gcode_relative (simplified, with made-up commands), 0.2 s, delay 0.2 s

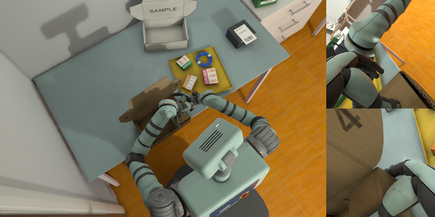R 503 -81 836, 12 97 -20, 86 -20 -48, 81, tips 15 -7 102, 18 89 104, 3 90 106. L 404 -99 881, 0 0 -100, -2 100 0, 53, tips 13 -6 104, 17 -72 105, 3 -72 105. Base. Camera 46 227 2256, 30 -17 -94, -55 -84 -2

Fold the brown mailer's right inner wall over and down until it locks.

T2 G91 G1 X0.2 Y2.3 Z-20.1 A0.0 B0.0 C0.5 S53.3
